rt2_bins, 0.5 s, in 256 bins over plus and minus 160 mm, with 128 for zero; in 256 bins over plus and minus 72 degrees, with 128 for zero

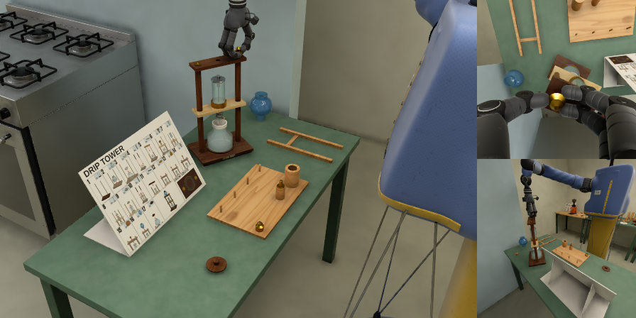R 813 -347 393, -1 0 -100, 23 97 0, 15, tips 0 -22 159, 15 16 160, -15 15 159. Base. Camera 11 1191 1136, 38 -73 -57, -89 -46 0

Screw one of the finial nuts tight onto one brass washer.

0 128 128 129 128 127 39 255 128 128 128 128 128 128 128 128 128 128 128 128
